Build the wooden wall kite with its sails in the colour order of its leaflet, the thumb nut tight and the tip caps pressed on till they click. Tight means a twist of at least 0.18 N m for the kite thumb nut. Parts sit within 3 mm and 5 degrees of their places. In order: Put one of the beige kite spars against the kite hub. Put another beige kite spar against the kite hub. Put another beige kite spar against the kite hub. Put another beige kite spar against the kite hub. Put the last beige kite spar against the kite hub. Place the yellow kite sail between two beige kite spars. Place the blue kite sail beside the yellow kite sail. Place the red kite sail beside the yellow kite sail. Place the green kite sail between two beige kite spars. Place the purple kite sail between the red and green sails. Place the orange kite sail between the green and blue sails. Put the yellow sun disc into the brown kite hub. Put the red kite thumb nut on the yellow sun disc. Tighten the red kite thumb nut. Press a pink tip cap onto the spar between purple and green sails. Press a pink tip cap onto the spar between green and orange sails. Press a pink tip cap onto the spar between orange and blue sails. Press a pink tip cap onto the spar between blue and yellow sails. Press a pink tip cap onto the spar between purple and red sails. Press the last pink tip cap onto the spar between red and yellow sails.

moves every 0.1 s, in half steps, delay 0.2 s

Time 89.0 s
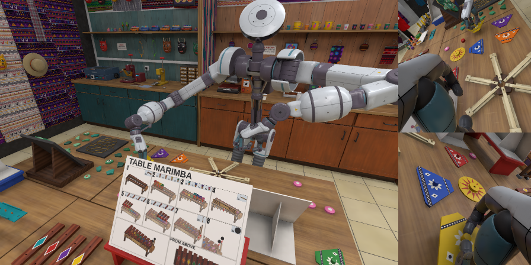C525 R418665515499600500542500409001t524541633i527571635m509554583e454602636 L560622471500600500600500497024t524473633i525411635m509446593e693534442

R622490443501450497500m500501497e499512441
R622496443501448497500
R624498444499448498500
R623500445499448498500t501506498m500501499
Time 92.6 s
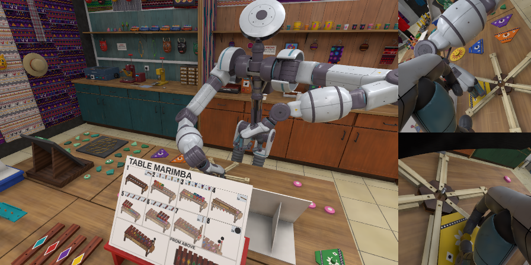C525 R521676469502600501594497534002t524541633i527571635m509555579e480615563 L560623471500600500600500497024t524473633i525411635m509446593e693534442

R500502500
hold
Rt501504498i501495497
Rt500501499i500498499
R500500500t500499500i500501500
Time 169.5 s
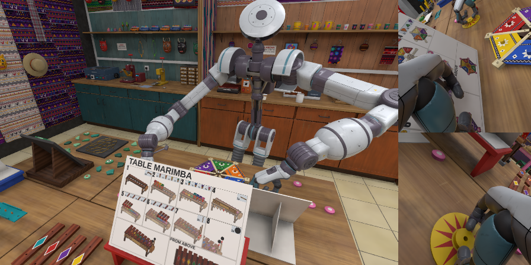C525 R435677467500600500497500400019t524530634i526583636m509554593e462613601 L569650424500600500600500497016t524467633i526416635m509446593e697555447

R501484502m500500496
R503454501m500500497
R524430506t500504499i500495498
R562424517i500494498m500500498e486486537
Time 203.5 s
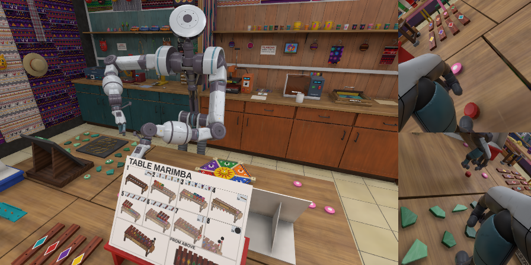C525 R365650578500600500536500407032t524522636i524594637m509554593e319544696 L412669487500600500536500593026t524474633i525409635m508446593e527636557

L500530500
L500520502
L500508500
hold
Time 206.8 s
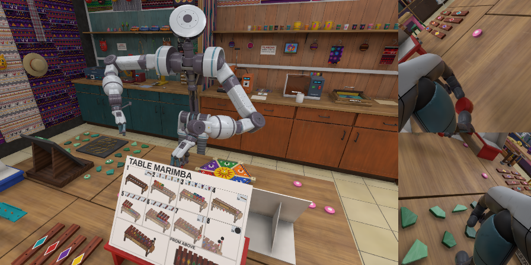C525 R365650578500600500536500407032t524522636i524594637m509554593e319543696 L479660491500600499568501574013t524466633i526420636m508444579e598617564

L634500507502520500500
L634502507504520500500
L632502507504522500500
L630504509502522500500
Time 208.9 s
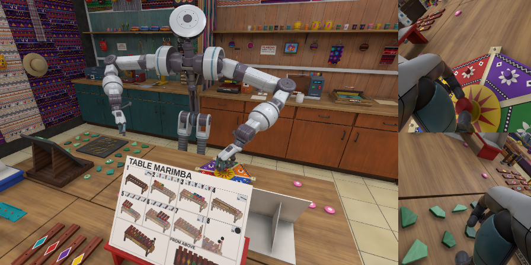C525 R365650578500600500536500407032t524522636i524594637m509554593e319543696 L536668495500600500587500549013t524466633i526420636m508444579e637569575

hold
L500508500
L500512500500502500500
L500512500500518500500
L500512500502538500500
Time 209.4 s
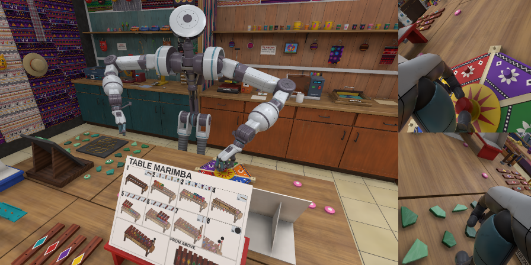C525 R365650578500600500536500407032t524522636i524594637m509554593e319543696 L536668495500600500587500549013t524466633i526420636m508444579e637569575

L500512500502554500500
L498512500502566500500
L498512502502574500500
L498512502502580500500
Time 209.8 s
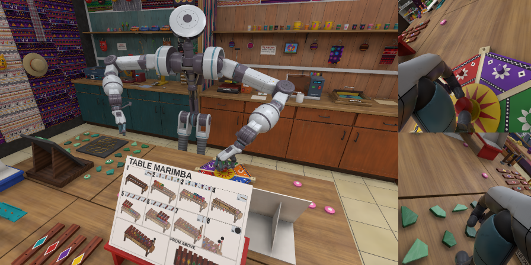C525 R365650578500600500536500407032t524522636i524594637m509554593e319544696 L536668494501600499598500521013t525466633i526420635m508444579e634575572

L498512502504584500500
L498512502504586500500
L498510502504586498500
L498510502502584498500
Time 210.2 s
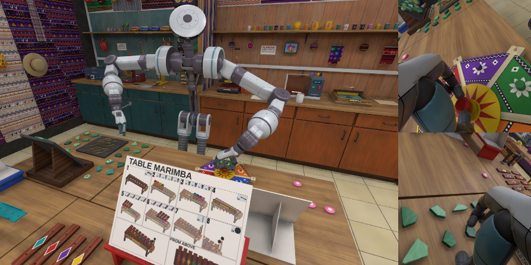C525 R365650578500600500536500407032t524522636i524594637m509554593e319544696 L536668495500600499593500464013t524466633i526420635m508444579e624586565

L498510502502564498500
L500510502502532498500
hold
hold
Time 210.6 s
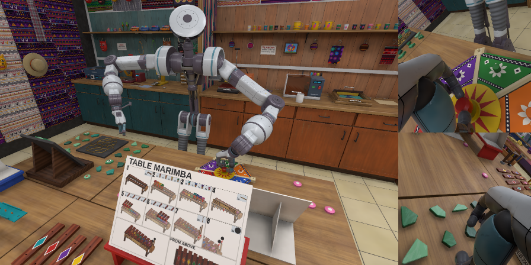C525 R365650578500600500536500407032t524522636i524594637m509554593e319544696 L535668495499600499564500423013t525466633i526420635m508444579e615592557

L500510500i503516493
Lt500493498i501508497
L500508500t500501500i500501500
L500506500i499500500
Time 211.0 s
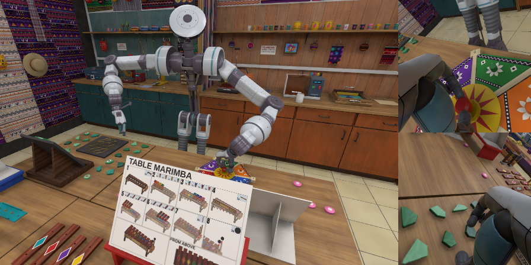C525 R365650578500600500536500407032t524522636i524594637m509554593e319543696 L535668495500600499563500422013t524466633i527420635m508444579e615592557

L500502500t500501500i500499500
L500496500t500501500
L500490500t500502500i500499500
L500484500t500504500i500497500
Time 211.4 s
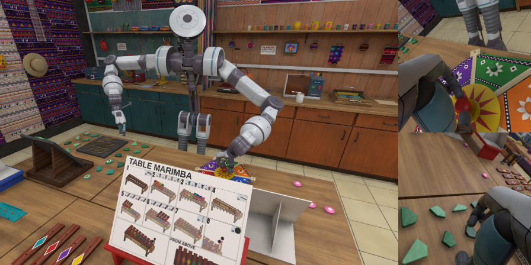C525 R365650578500600500536500407032t524522636i524594637m509554593e319543696 L535669495500600500563500422015t524467633i526418636m508444579e615592557

L500480500500496500500t500504500i500496499
L498480500500478500500t500501500m500501505
L498482498500454500500i499498500m500500507e534472524
L500490498500426500500m500500507e554460542
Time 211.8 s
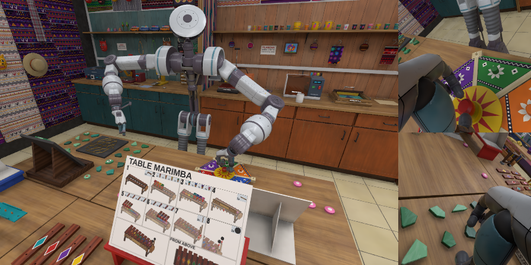C525 R365650578500600500536500407032t524522636i524594637m509554593e319543696 L535665495500600499565500424021t524471633i526415635m508444579e617590557

L504496498498408502500m500500507e566448556
L504502502498400502500m500501506
L504496498498400502500m500501506
L502500500498414504500
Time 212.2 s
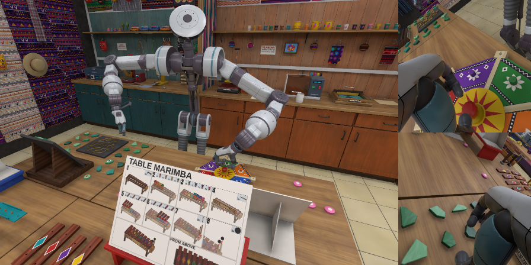C525 R365650578500600500536500407032t524522636i524594637m509554593e319543696 L535663495502600500595499470020t524470633i525414635m508445588e629580567

L502502500496428504500
L502500500496438502500
L502500502496440502500
L500500504496442502500e516488526
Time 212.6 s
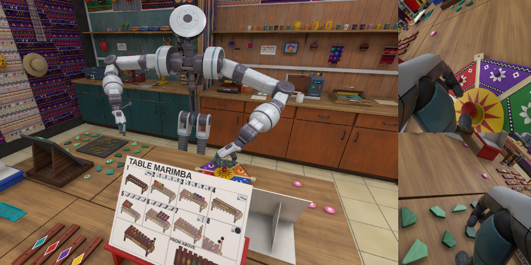C525 R365650578500600500536500407032t524522636i524594637m509554593e319543696 L536663494501600501596499529020t524470633i525414635m508446593e637568573

L500500504498444502500e512520538
L502502504498442500500
L502498500496438500500e500554546
L500500500496432500500
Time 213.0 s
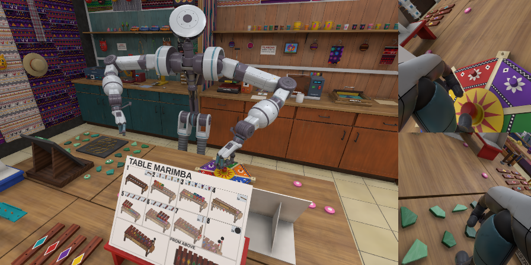C525 R365650578500600500536500407032t524522636i524594637m509554593e319543696 L536663495500600501576499565020t524470633i525414635m508446593e639569579

L502502502498426498500
L504500502498416498500
L504500502496412498500
L502500502496440498500
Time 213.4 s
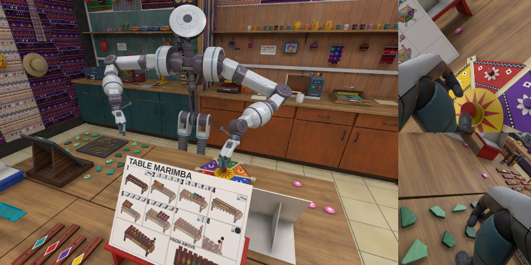C525 R365650578500600500536500407032t524522636i524594637m509554593e319543696 L537663495499600501535499594020t524470633i525414635m508446593e634590591

L500500502498476496500
L500500500
hold
L500502500500496500500t500499501i500502500
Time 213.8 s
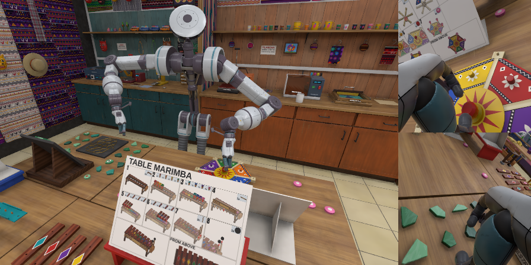C525 R365650578500600500536500407032t524522636i524594637m509554593e319543696 L537663495499600500501500600020t524470633i525414635m508446593e628603596

L498502502500476500500t500495501i501505500
L496502504500450500500i501505500e444574508
L496502504500420498500t500496500i501505500
L498500504500398498500i501505500e370626491
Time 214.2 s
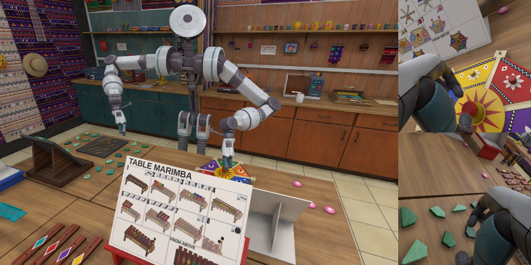C525 R365650578500600500536500407032t524522636i524594637m509554593e319543696 L537663495499600500490500599015t524468634i526417635m508446593e622611597

L496500506500388498500i500505500
L494502506500394496500t500498500i500505500
L492502504500430494500t500497500i500505500e400556472
L496500502t500496500i501505500
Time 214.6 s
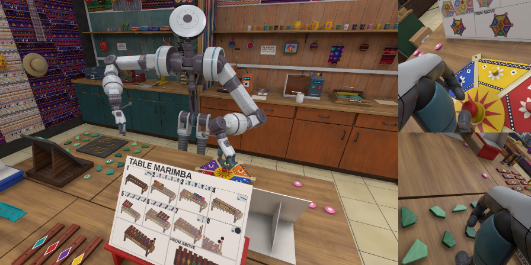C525 R365650578500600500536500407032t524522636i524594637m509554593e319543696 L537663496498600500427498568009t524465634i526423636m508446593e594635596

Lt500496500i501505500
L502502502502500498500t500496500i501505500
Lt500496500i501505500
Lt500496500i500505500
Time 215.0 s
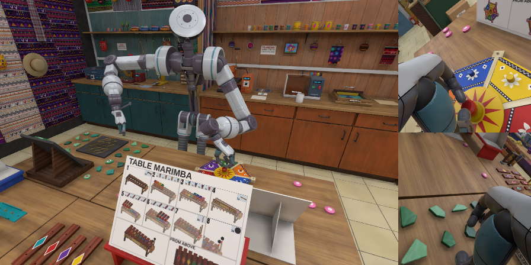C525 R365650578500600500536500407032t524522636i524594637m509554593e319544696 L537663497500600500414500551002t524460634i527429636m508446593e589637593

Lt500495500
L500506500t500495500
L502516498t500495500
R500500500 L504522496500510500500t500495500
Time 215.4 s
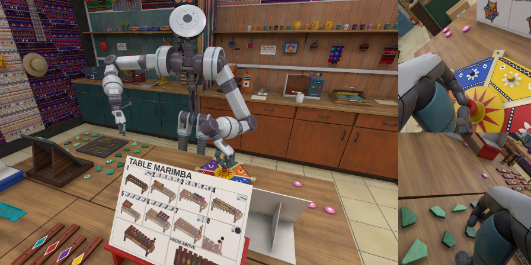C525 R365650578500600500536500407032t524522636i524594637m509554593e319543696 L536663497500600500414500551000t524455634i528434636m508446593e589637593

L502516496500532500500t500499499i500501500
L504518498502562500500t501494496i501506497m500500498
L504518496502590502500t502489494i502511494m500501496e626416524
L502516496502606502500t503485492i503514492e646384517
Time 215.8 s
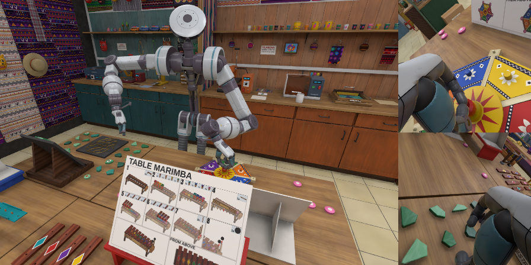C525 R365650579500600500536500407032t524522636i524594637m509554593e319544696 L537665496501600499423501564000t524452633i528435634m508446593e598632595

L500514498502610502500m500500496e640366505
L500514496504608502500m500500496e624354489
L498514498504602502500m500500496e604346470
L496516498504598504500m500500496
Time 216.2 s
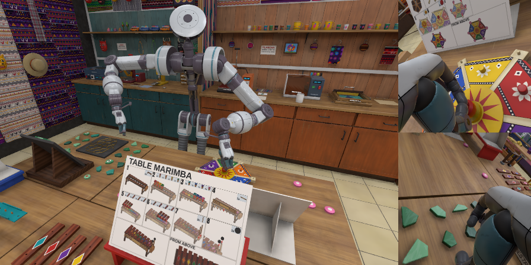C525 R365650579500600500536500407032t524522636i524594637m509554593e319544696 L537665495502600499486501599000t524451632i528437633m509446588e626606595

L496516500504588504500m500500496
L500514498504572502500m500500496
L500514500504562502500m500500496
L500516500502558502500m500499497
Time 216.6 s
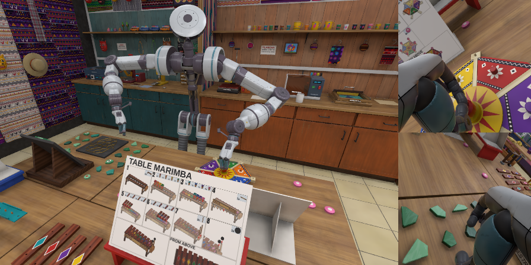C525 R365650579500600500536500407032t524522636i524594637m509554593e319544696 L536665495501600499551500586000t524451632i528437633m509446583e638577583

L500514502502556500500
L500514502502556500500m500498499
L500514500502554500500
L500514502502554500500
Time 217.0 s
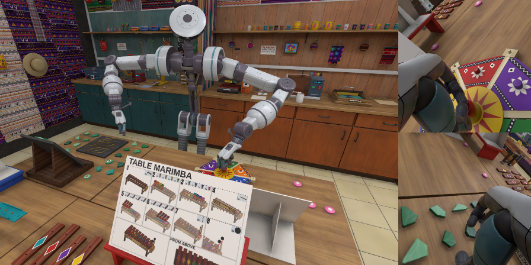C525 R365650578500600500536500407032t524522636i524594637m509554593e319544696 L536665494500600499581500558000t524451632i528437633m509445579e638567575

L500516502502558498500e480530478
L500514502502566498500e472542474
L500514502504574500500e464556470
L500514502504582500500
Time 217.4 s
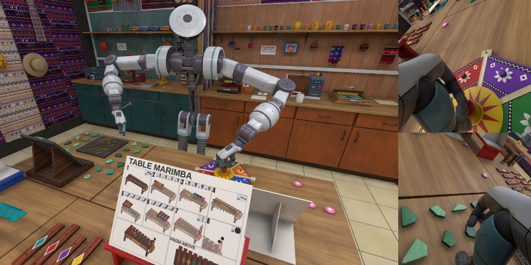C525 R365650579500600500536500407032t524522636i524594637m509554593e319544696 L536665494500600499598500521000t524451632i528437633m509444579e634571571

L500514504502598498500
L498514504502610498500
L498514502502616498500
L498514502502616496500
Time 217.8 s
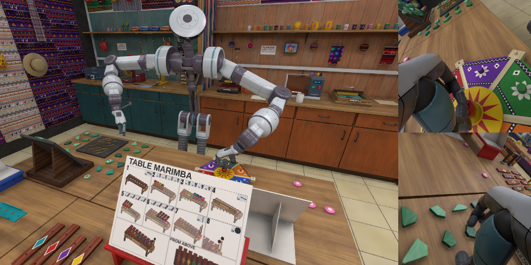C525 R365650578500600500536500407032t524522636i524594637m509554593e319544696 L535665495499600499591500458000t524451632i528437633m509444579e623585562

L500514502502616496500
L500514502502596496500
L500512500502552496500
hold
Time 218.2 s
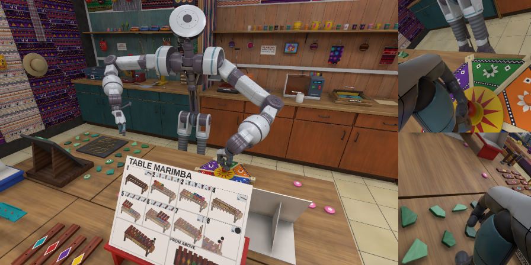C525 R365650578500600500536500407032t524522636i524594637m509554593e319544696 L535665495498600500531500405000t524451632i528437633m509444579e609592550

hold
hold
L500510498
L500506500
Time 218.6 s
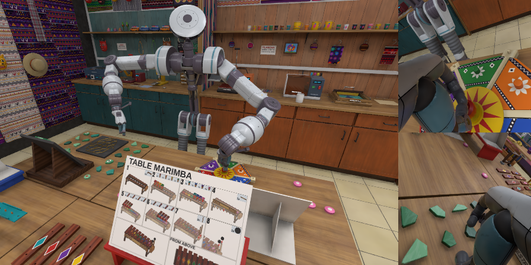C525 R365650578500600500536500407032t524522636i524594637m509554593e319543696 L535665496500600500518500402000t524451632i528437633m509444579e607592548

L500502500
L500498498500496500500e506492500
L500492498500476500500e516488508
L500488498500450500500t503485492e530486522
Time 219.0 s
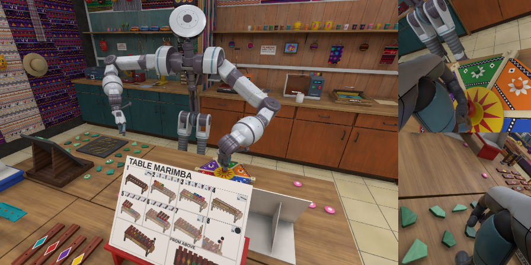C525 R365650578500600500536500407032t524522636i524594637m509554593e319543696 L535665495500600500519500402000t524451632i528437634m509444579e607592548

L500492500498420502500e550480542
L502498500498398502500
L504500500498388502500
L504502500498388504500
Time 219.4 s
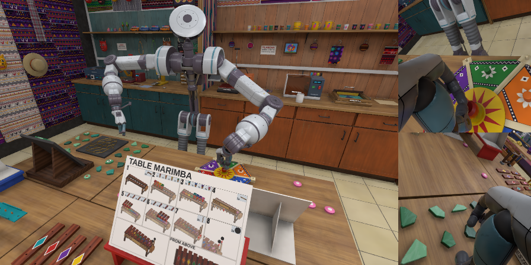C525 R365650578500600500536500407032t524522636i524594637m509554593e319543696 L534664495501600500558499419000t524451632i528437634m509444579e617588555

L504500500498390504500
L504498498496394504500t502489494i502509495m500499497e570418556
L502498500496412504500t501494496i501505497
L502500502496432504500t501498499i501501500m500499497
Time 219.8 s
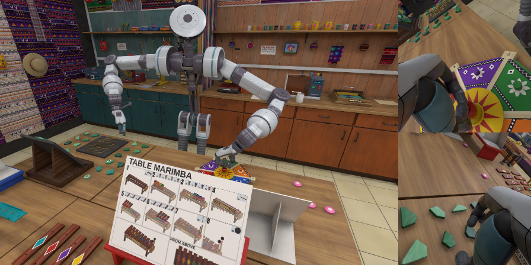C525 R365650578500600500536500407032t524522636i524594637m509554593e319543696 L535664495502600501599498485000t524451632i528437634m509444578e631575568

L502502502498442502500t500501500i500498501m500501500
L502502502498444502500t500501500i500498501m500502504
L500500502498446502500m500502506
L500500502496446502500m500501507e512492522
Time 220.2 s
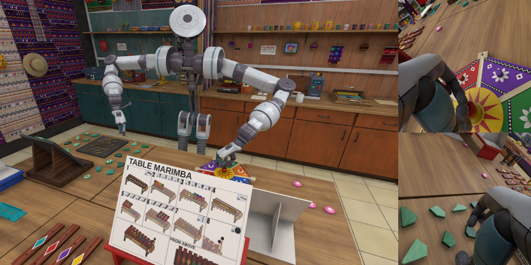C525 R365650578500600500536500407032t524522636i524594637m509554593e319543696 L536664494501600501594498535000t524452633i529435635m509443576e637565572

L500500502496448500500t501493496i501506496e510522534
L500502504498448500500t502487493i502512493m500500502
L500500502498442500500t503487493i503512493m500499497e502548538
L500498500496432500500t502492496i502506496m500500496
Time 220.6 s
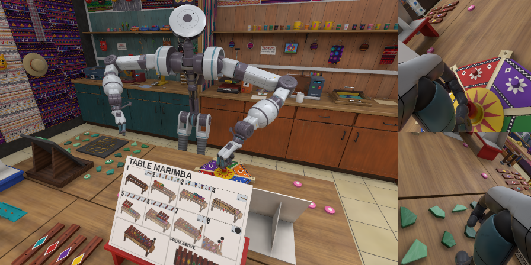C525 R365650578500600500536500407032t524522636i524594637m509554593e319543696 L536664495500600501574499567000t524451632i529436634m509445583e639567577

L502500502498424500500t501497498i501502499
L502500504498416498500t501501500i501497501m500500497
L502500502496406498500t500503500m500499498
L502500504496398496500i499497501m500500502
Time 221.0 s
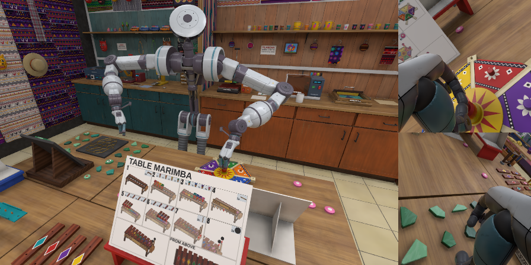C525 R365650578500600500536500407032t524522636i524594637m509554593e319543696 L537664495499600501533499594000t524451632i529436633m509445580e636586588

L500500504498392496500t500500499i499500500m500501505
L498500504500390496500t501492497i501507497m500501505e364652499
L494504506500388496500t502486494i502513493m500500502
L494506504500400494500t502487494i502512493m500499498e360606473
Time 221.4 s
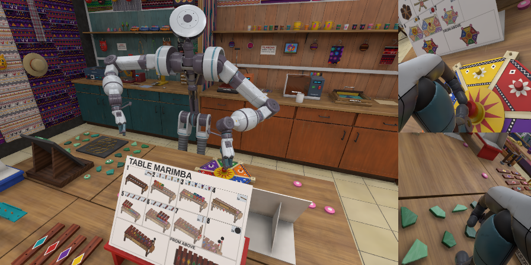C525 R365650578500600500536500407032t524522636i524594637m509554593e319544696 L537664496498600500461499592000t524453631i528434634m509445582e614619594

L494516504500440494500t502493497i502507496m500500496
L498522502502486494500t501497498i501503498m500500497
L502518500502528496500t500502501i500499501m500500497
L502518498502558498500t500504501i498496502m500499498e576446510
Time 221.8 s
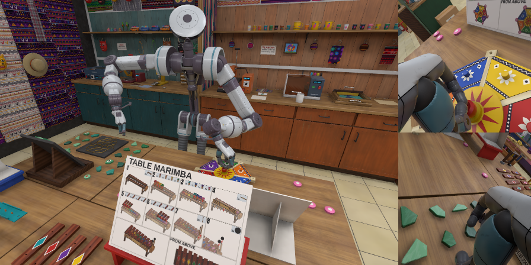C525 R365650578500600500536500407032t524522636i524594637m509554593e319543696 L536666496499600499418499557000t524450631i531437633m509445580e596633592

L504518498502584498500t500504502m500500501e614412514
L502518498502602500500m500501504e632382511
L502516498504608502500i500496503m500501505e628362501
L500516498504608502500m500500504e612348482
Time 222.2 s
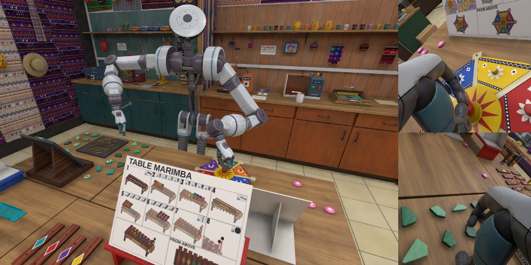C525 R365650579500600500536500407032t524522636i524594637m509554593e319544696 L537666495501600499461502592000t523452629i529436632m509445580e616616593

L500516498504606502500m500500503e592338462
L498518498504606502500
L498516498504590502500
L500516498504570502500t501497500i500500502m500500501
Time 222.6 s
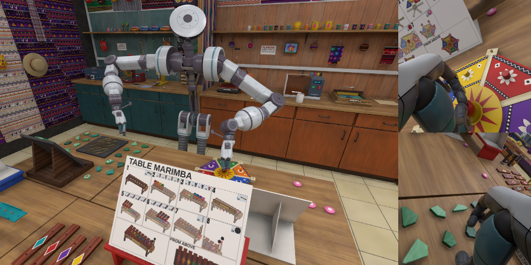C525 R365650579500600500536500407032t524522636i524594637m509554593e319544696 L536666495502600499527500596000t523453630i530436631m509445584e636583585

L500516500504556502500t502490497i501506499m500500499
L500516500504552502500t503485495i502511496m500500498
L500516500502552502500i501510496m500500496
L502516500502552502500t503486495m500500496
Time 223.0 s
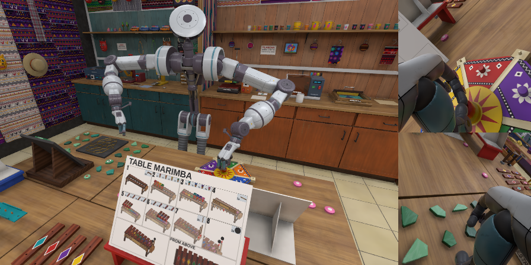C525 R365650578500600500536500407032t524522636i524594637m509554593e319544696 L536666494501600499570500571000t523452630i530438631m509445585e638567576

L504516500502552500500i503511495
L504516500502552500500m500499498
L502518500502552500500t504486494
L502518498504562500500i503512494m500499499
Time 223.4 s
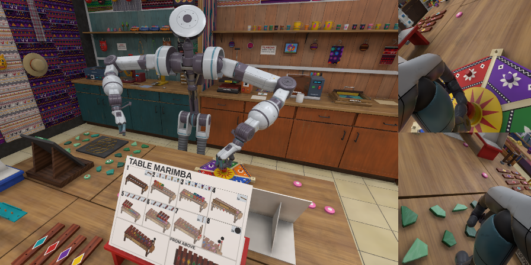C525 R365650579500600500536500407032t524522636i524594637m509554593e319544696 L535666494500600499591500541000t522451631i528437632m509445580e636567572

L502518500504574498500e464560472
L502518498502584500500t504485494i502513494m500500499e454564462
L500518498502596500500
L500518500502608498500
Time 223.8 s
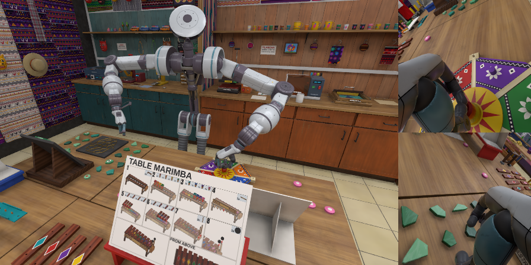C525 R365650579500600500536500407032t524522636i524594637m509554593e319543696 L535666495500600499600500495000t522451631i528437632m509444579e630577567

L500518500502616496500
L500518500502616496500
L500518500502616496500
L500518498502608496500e428522440
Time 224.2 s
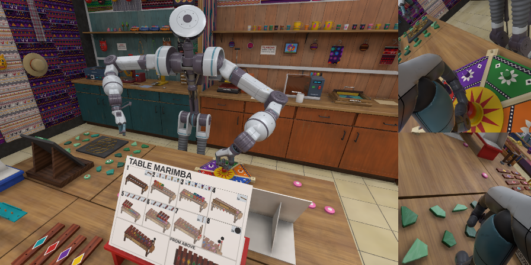C525 R365650579500600500536500407032t524522636i524594637m509554593e319543696 L534666495499600499567500426000t523449631i530436633m509444578e615589555

L498518496502570498500
L498516494502528498500
hold
hold
